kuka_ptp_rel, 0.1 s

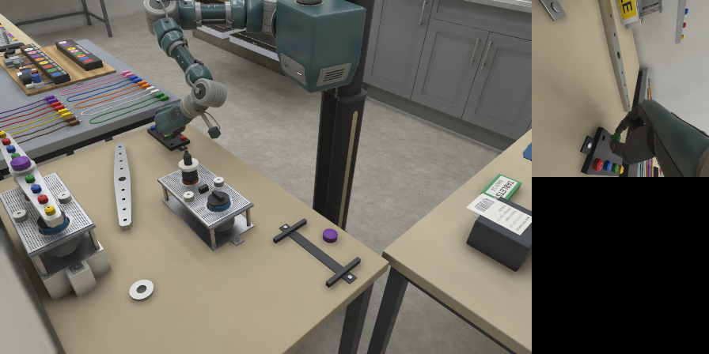R joints 94 23 -118 120 47 -106 87, 462 -102 844, 0 -63 -78, 100 1 -1, 4, tips 16 33 124, 16 60 126, 7 43 68, -10 41 61, -21 40 55. Torso joints 627. Base. Camera 666 937 1458, -36 -71 -60, -89 46 -1

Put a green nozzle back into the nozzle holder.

PTP_REL {A1 0.01, A2 -1.63, A3 -0.93, A4 -0.85, A5 0.67, A6 -0.95, A7 -0.23}
GRIP(0.0)
